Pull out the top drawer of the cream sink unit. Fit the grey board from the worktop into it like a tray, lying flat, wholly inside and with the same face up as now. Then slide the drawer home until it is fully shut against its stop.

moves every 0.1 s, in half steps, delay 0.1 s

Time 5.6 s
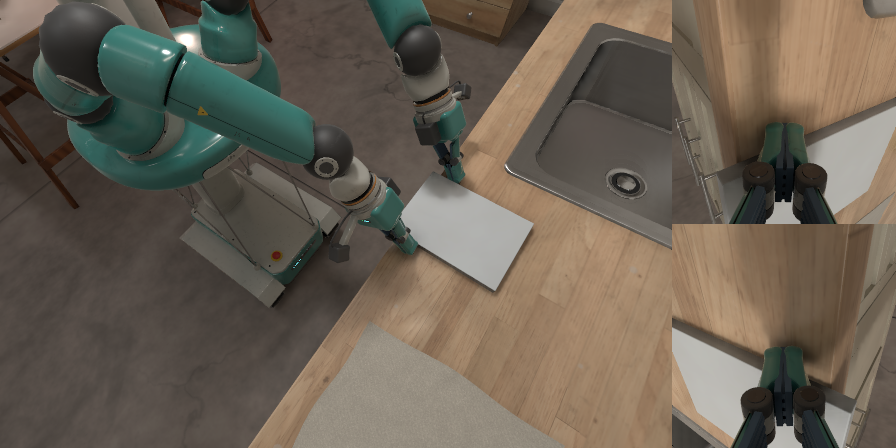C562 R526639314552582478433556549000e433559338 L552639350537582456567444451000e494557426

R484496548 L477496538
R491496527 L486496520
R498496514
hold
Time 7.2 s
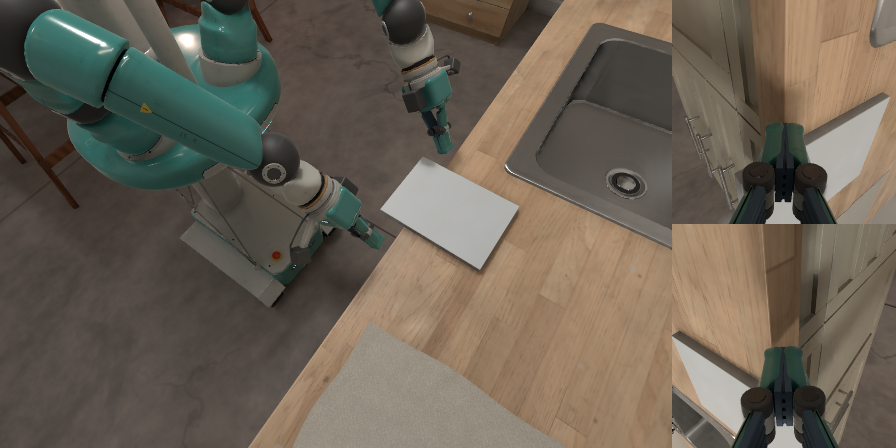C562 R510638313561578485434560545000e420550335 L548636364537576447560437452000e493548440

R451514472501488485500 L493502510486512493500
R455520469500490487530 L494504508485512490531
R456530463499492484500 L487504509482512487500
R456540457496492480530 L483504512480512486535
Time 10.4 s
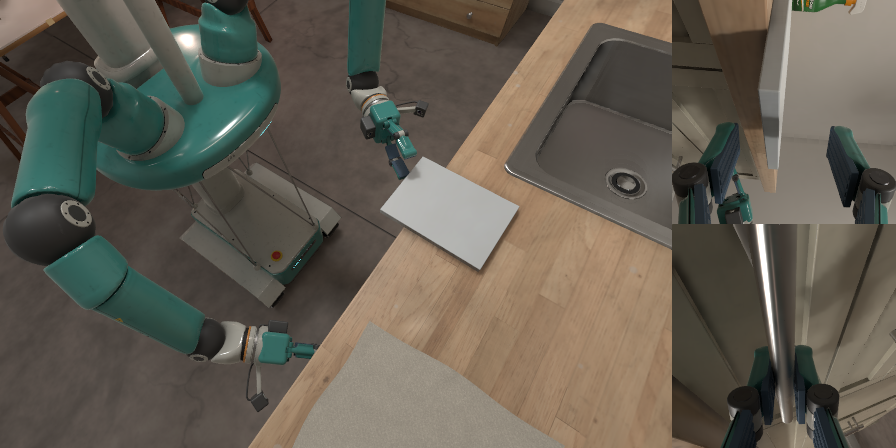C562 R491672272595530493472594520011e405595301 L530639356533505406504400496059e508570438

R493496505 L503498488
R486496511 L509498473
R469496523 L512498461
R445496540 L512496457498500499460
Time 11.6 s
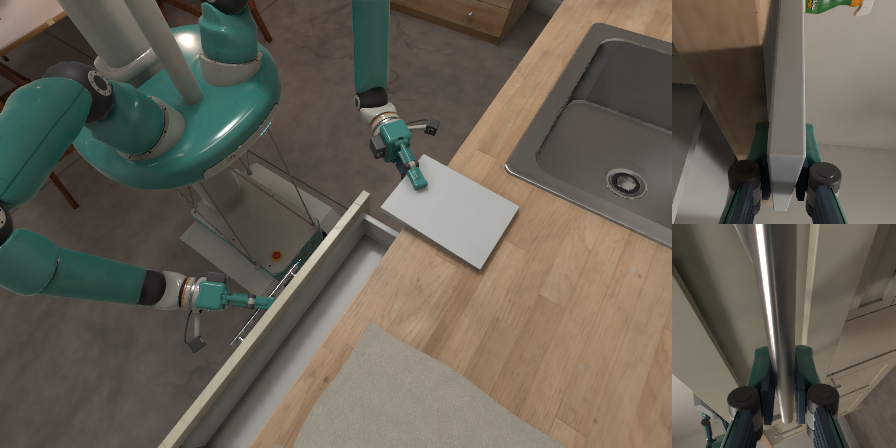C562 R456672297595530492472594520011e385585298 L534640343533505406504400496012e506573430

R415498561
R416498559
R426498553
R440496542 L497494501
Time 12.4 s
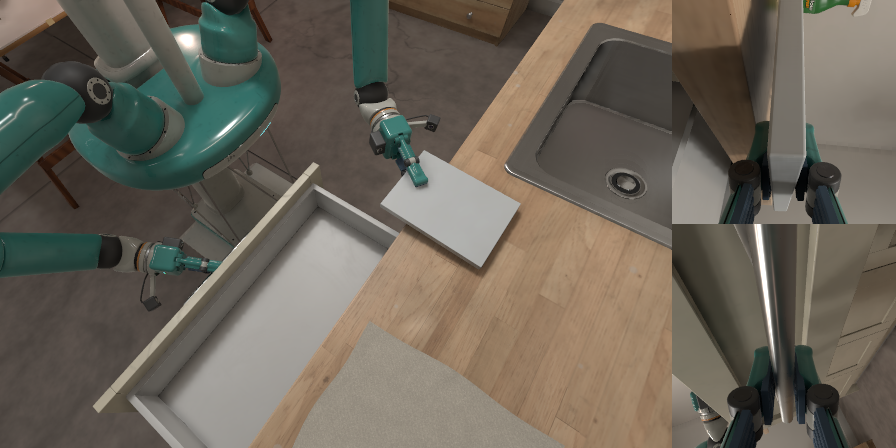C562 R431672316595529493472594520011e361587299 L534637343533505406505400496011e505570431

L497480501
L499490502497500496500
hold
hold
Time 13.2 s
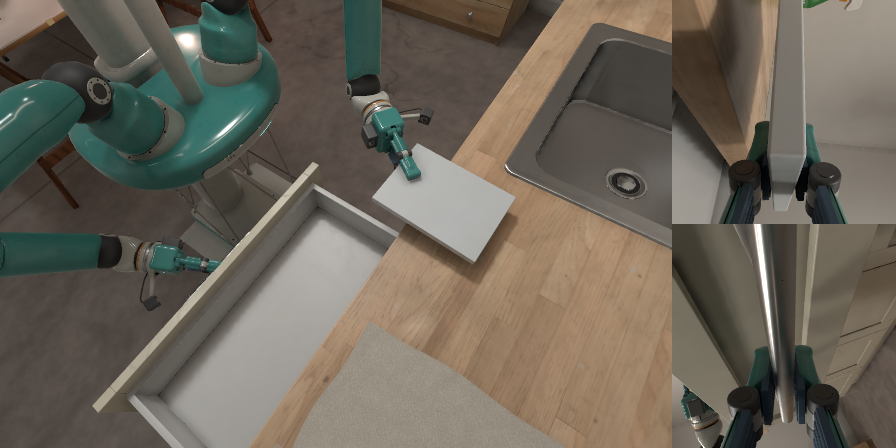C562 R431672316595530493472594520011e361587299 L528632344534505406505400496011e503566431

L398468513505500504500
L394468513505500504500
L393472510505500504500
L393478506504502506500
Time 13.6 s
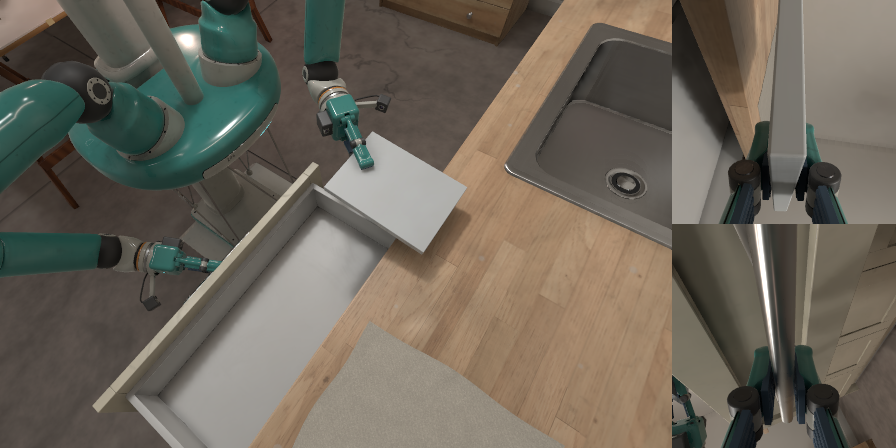C562 R431672316595530493472594520011e361587299 L506626347535511407510401492011e494554429

L393490501505504509500
L396508494507504512500
L410532483511504519500
L428554470514504522500
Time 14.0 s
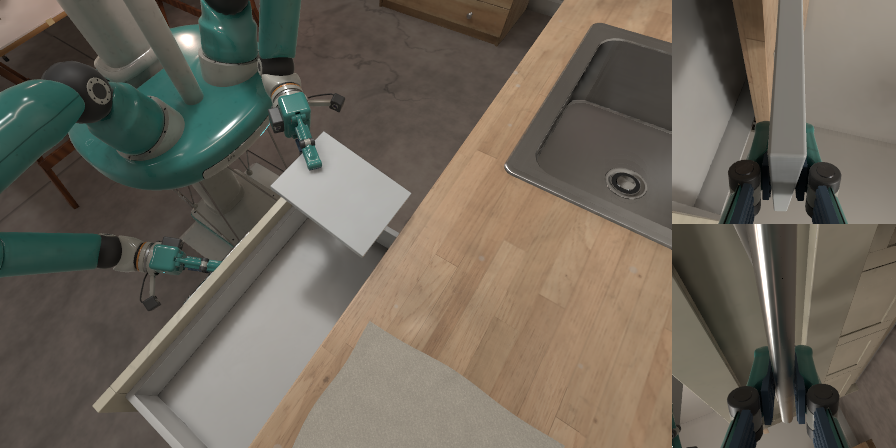C562 R431672316595530493472594520011e361587299 L483627346532519407518403486011e481547421

L460564454513504520500
L489568439513502520500
L520560427510500516500
L540548422508498511500
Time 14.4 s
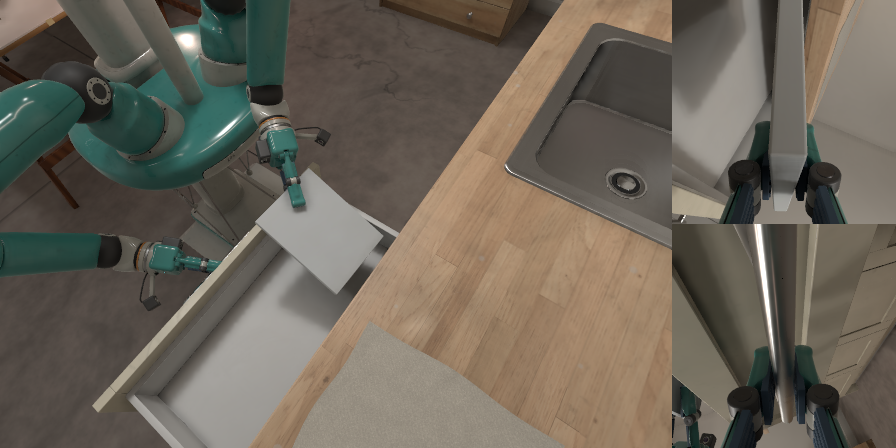C562 R431672316595530493472594520011e361587299 L478643332526535410535410475011e476555407

L554540421506498505500
L558534421505498503500
L558528426504496502500
L554526435502496501500
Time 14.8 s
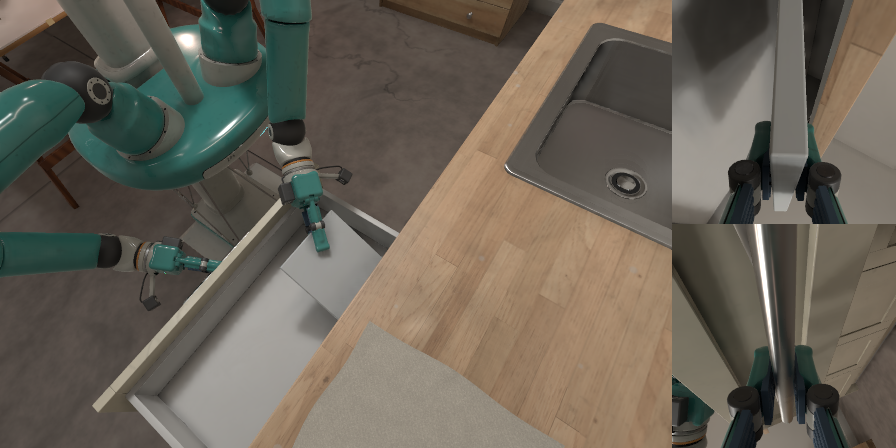C562 R431672316595530493472594520011e361587299 L490653315526541412539413471011e480566401

L538524454
L521520475498498499500
L511512492
L504504500501498498540
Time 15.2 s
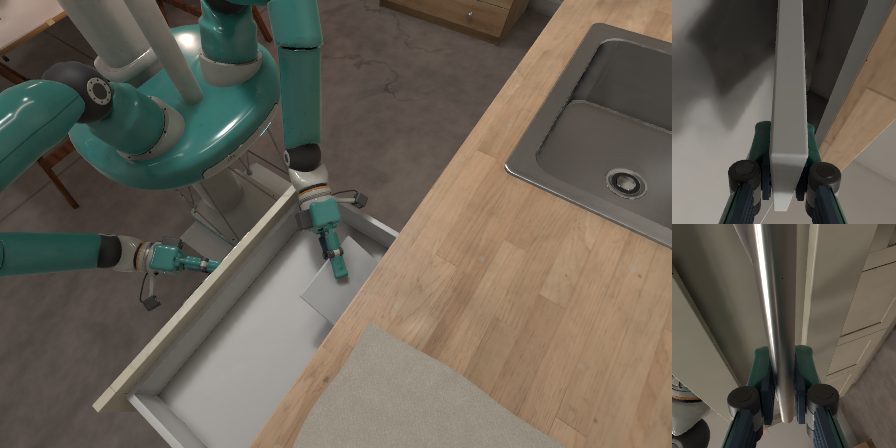C562 R431672316595530493472594520011e361587299 L495658308526542413541413471011e481572398

L501500503502500501540
L499498502500500500540
L499496502500500500540
L499498502500500500532
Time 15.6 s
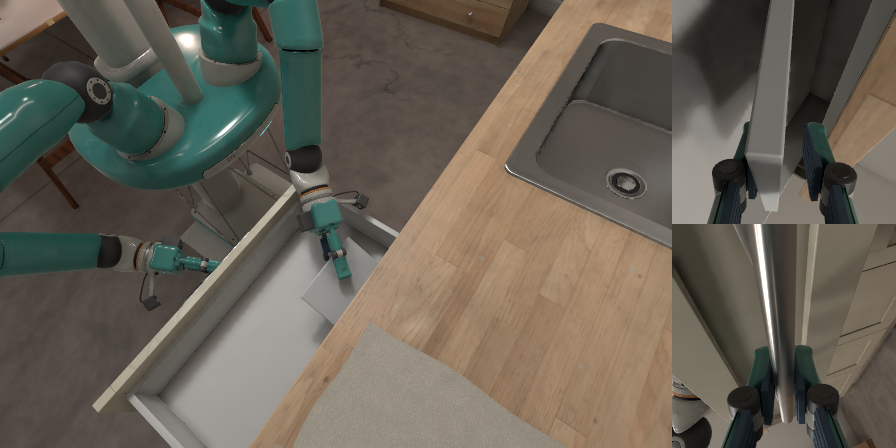C562 R431672316595530493472594520011e361587299 L496658308527542413540413471033e481573397

hold
hold
hold
L497498501
L496506503505500504500
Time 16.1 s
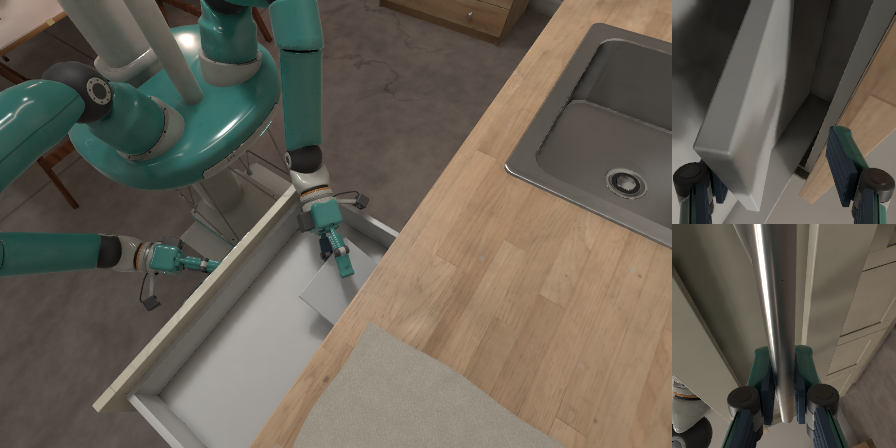C562 R431672316595530493472594520011e361587299 L496659308527542413540413471058e481573397

L494516504508500511500
L491528505512500517500
L488538507515500520500
L486540506516500523500
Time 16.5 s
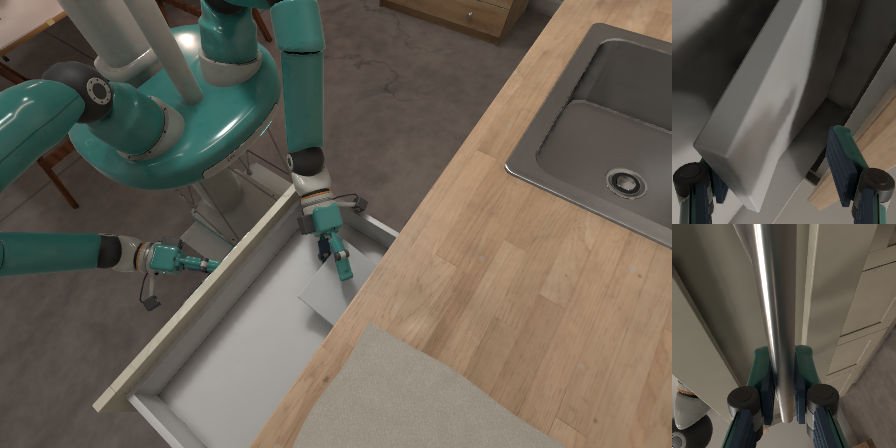C562 R431672316595530493472594520011e361587299 L494664308523550417548420465058e481574397

L485538508516500523500
L483526512514500518500
L480514515510500511500
L477506516506500510500
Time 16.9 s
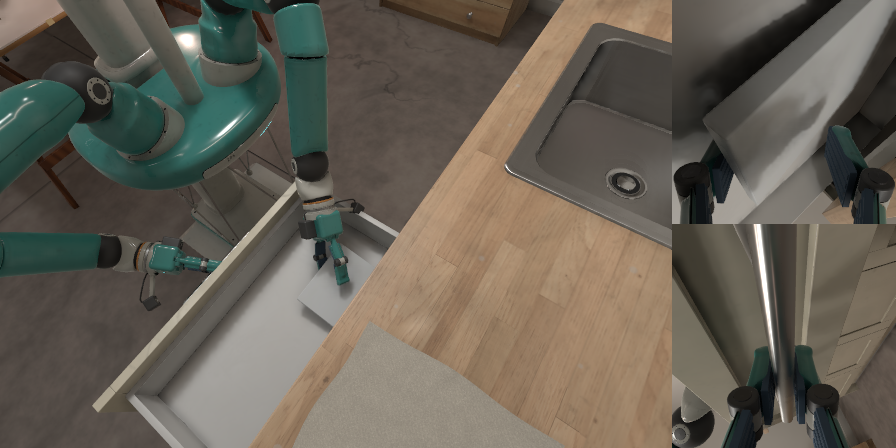C562 R431672316595530493472594520011e361587299 L491672310514561422559432457058e482576396

L475500519505500507500
L480486524505500504500
L486472524503500504500
L495470520
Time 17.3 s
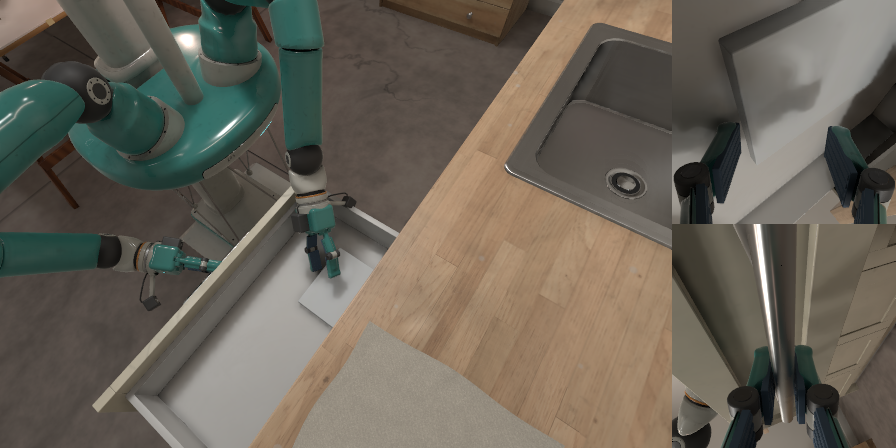C562 R431672316595530493472594520011e361587299 L487670315512565425563436455058e481573397

L498478514
L499486506
hold
hold
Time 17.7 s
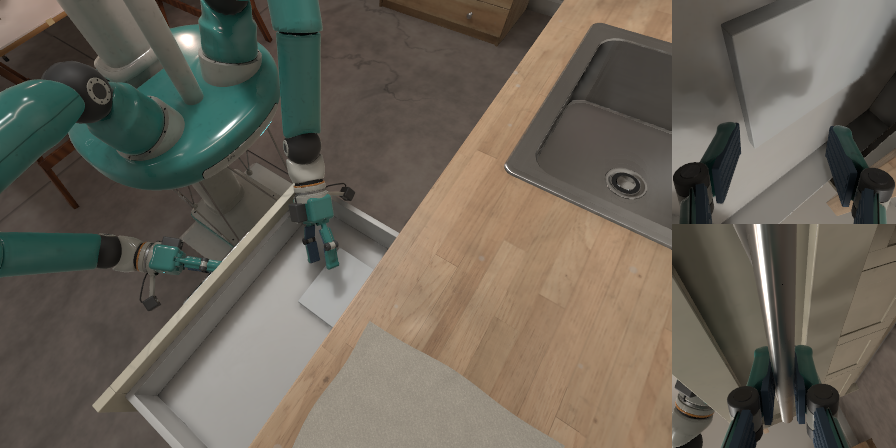C562 R431672316595530493472594520011e361587299 L486667317511565425563437455058e481568400

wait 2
L503482508
L508462515
R498496499 L517436524499502502500
R502496496 L523416531
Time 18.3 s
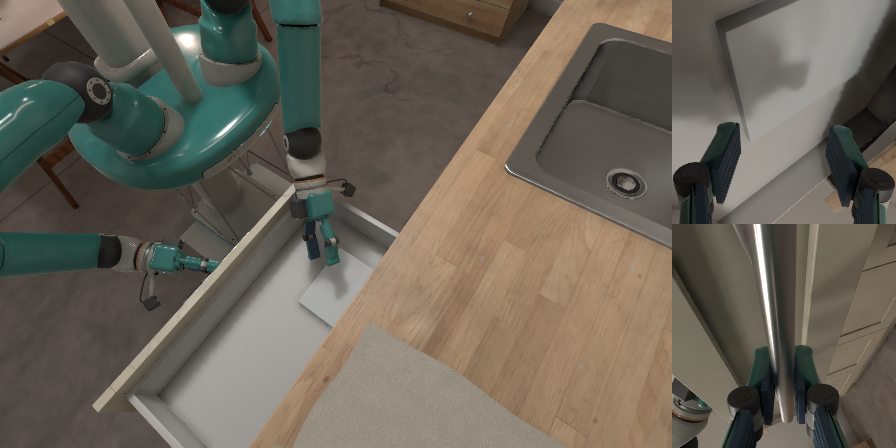C562 R431672316595530493472594520011e361587299 L487663319511565425563437455058e481565403

R515496487 L526404537
R532496475 L524404538
R553496459 L523410535
R570496447 L520418532
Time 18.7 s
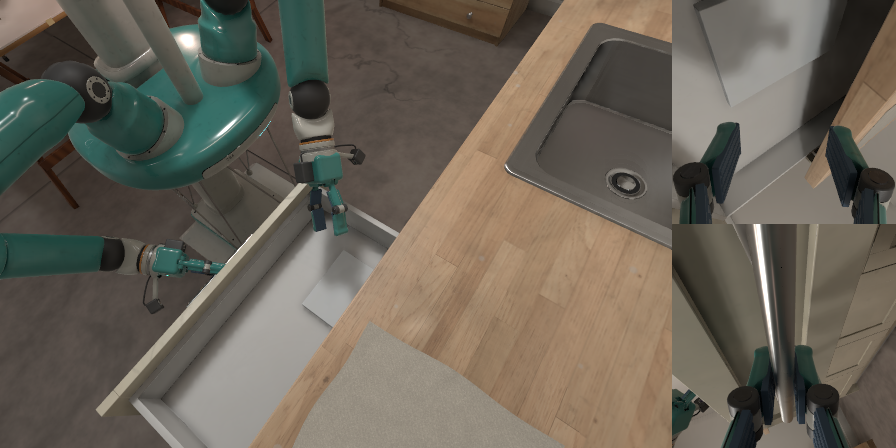C562 R434672313595530493472594520011e364587298 L492643327510565424563437455058e481551417

R581496439 L514442522501498498500
R583496438 L507470512
R584496436 L503486504
R584496436 L502494501
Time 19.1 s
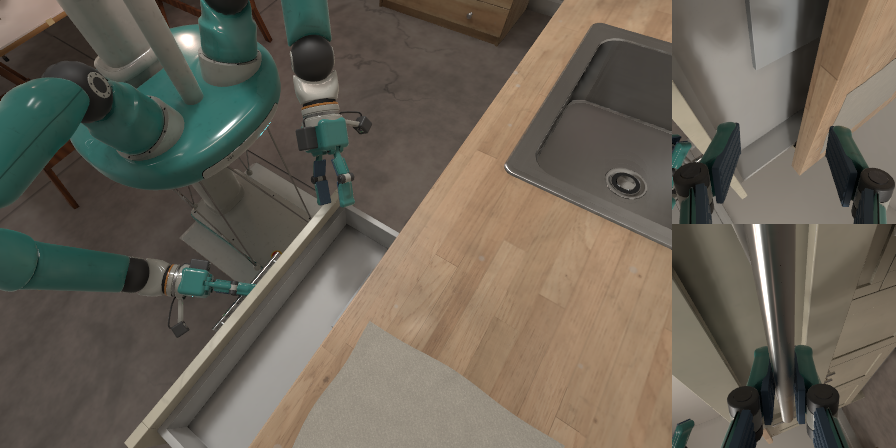C562 R453672300595530493472594520011e383585298 L496630332511565425563437455058e479542427

R584496436
R584496436
R584496436
R583496438
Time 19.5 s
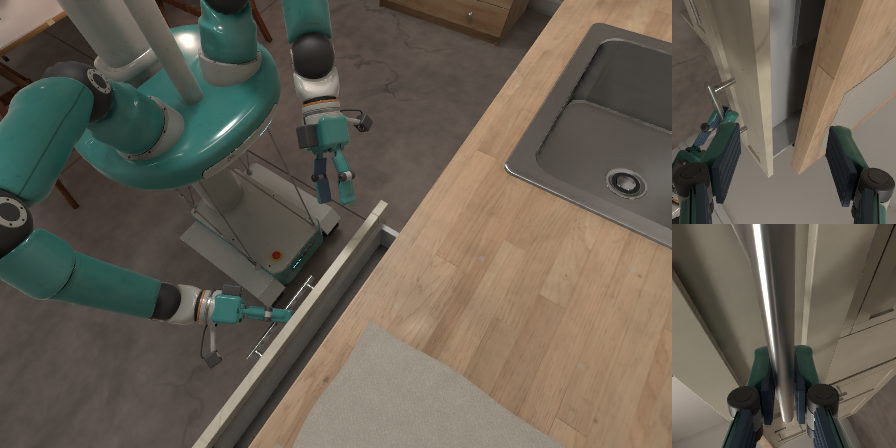C562 R470672288595530494472594520011e392587299 L496630332511565425563437455058e479542427

R574496443
R563496453
R546496465
R532496475
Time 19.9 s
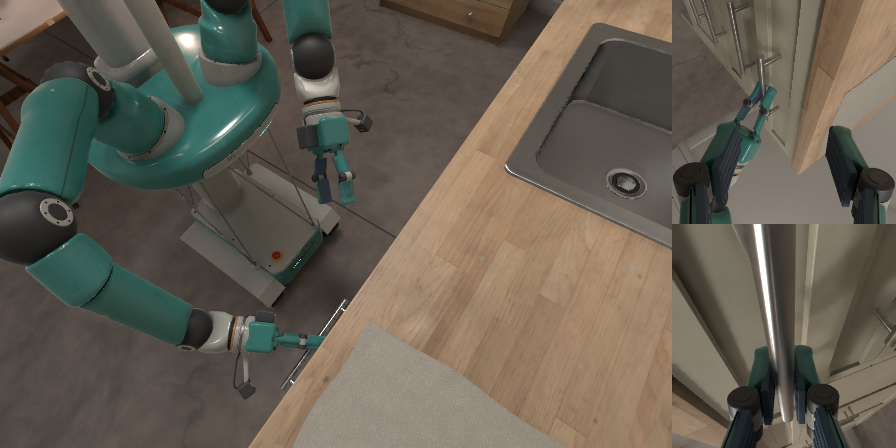C562 R486672276595530494472594520011e402592301 L496630332511565425563437455058e479542426

R519496485
R508496493500500500519
hold
hold
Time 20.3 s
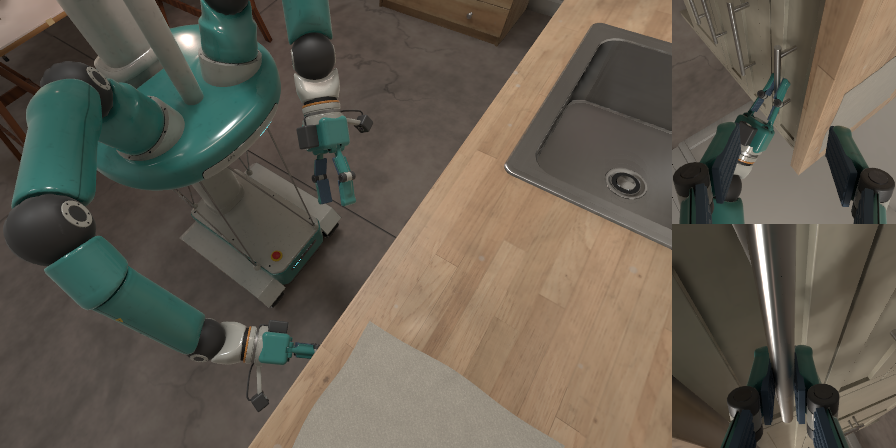C562 R492672272595530493472594520011e405595301 L496630332511565425563437455058e479542426

hold
hold
hold
hold
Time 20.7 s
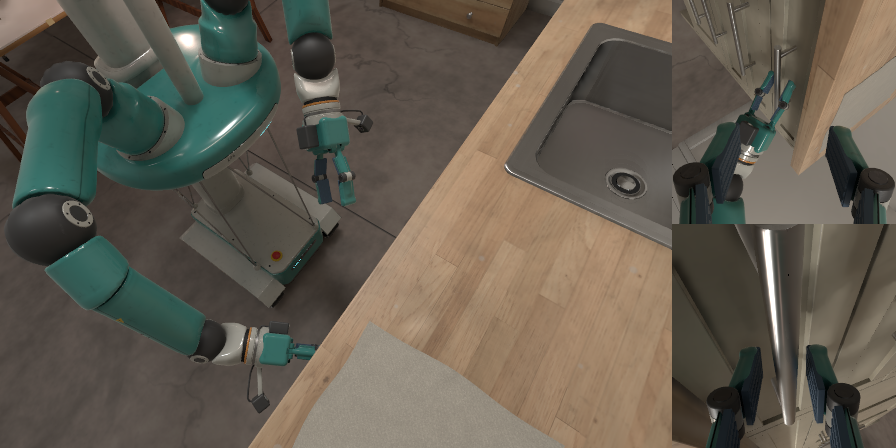C562 R492672271595530493472594520030e406595301 L496630332511565425563437455058e479542426

hold
hold
R488494503
R473490505500500500530
R451482514
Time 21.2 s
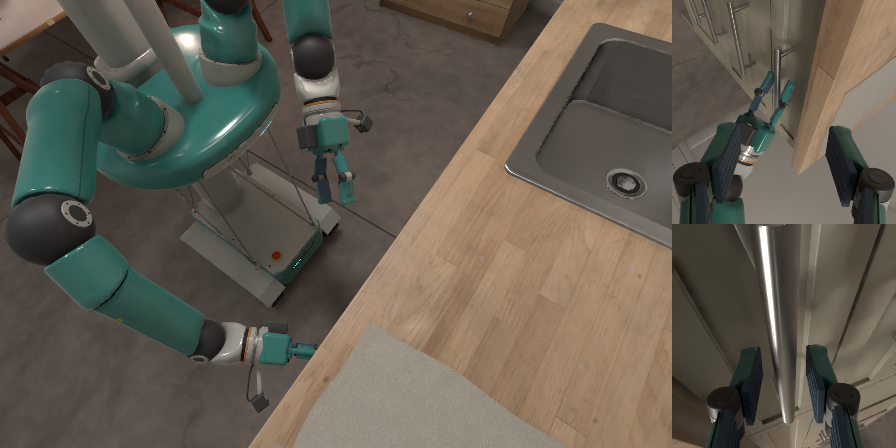C562 R491672272595530493472594520030e405594301 L496630332511565425563437455058e479542426

R433478528
R425478541
R427480549
R442484541
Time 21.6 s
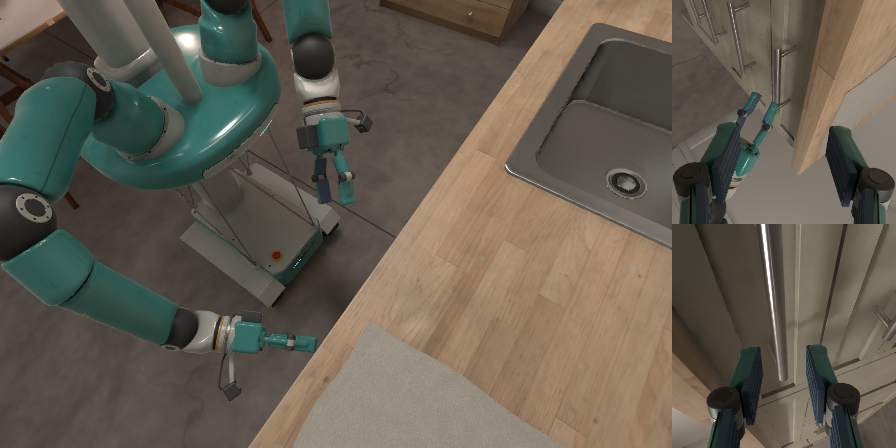C562 R478668277595530493472594520030e396586300 L496630332511565425563437455058e479542426

R462488528
R481492515
hold
hold
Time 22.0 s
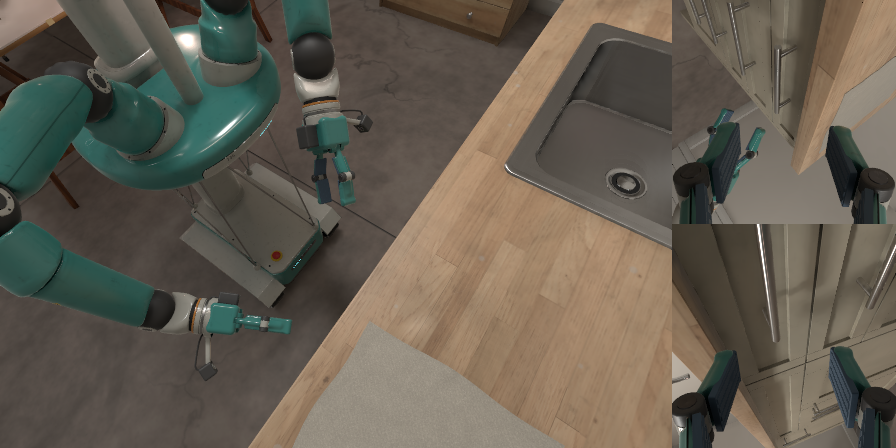C562 R468666284595530493472594520060e390581300 L496630332511565425563437455058e479542426

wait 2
R500498500
hold
R502498501
hold
R499498502
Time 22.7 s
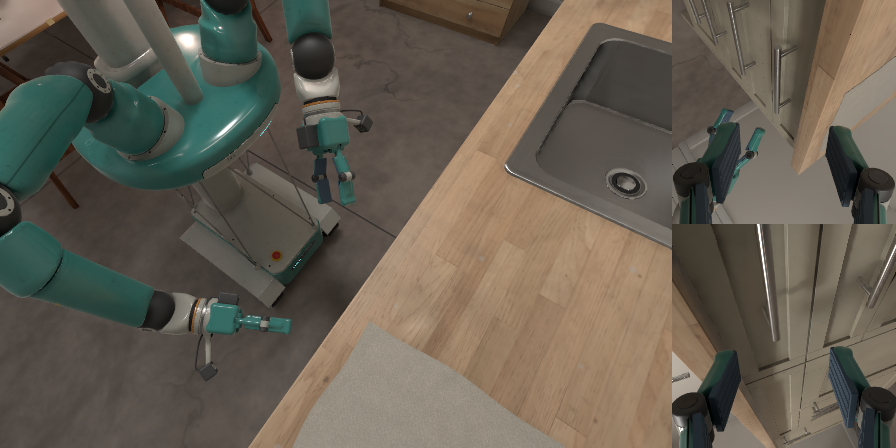C562 R469666284595530493472594520060e391582300 L496630332511565425563437455058e479542426

hold
hold
hold
hold
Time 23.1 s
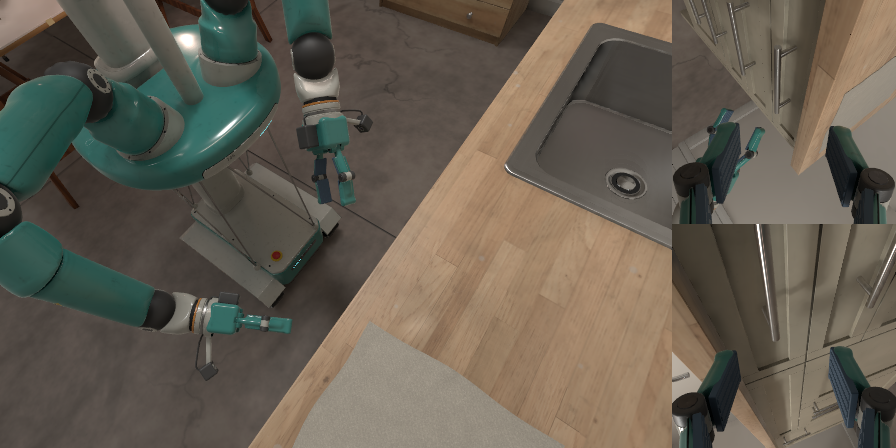C562 R469666284595530493472594520060e390582300 L496630332511565425563437455058e479542426

hold
hold
hold
hold
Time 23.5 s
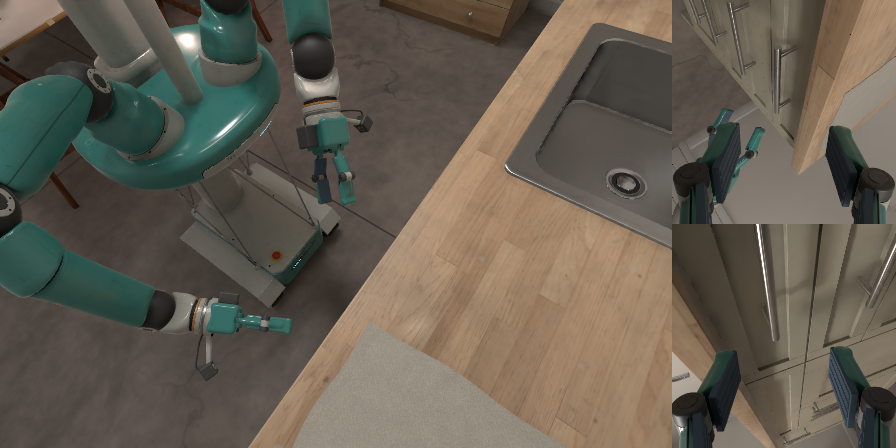C562 R469666284595530493472594520060e390582300 L496630332511565425563437455058e479542426

done
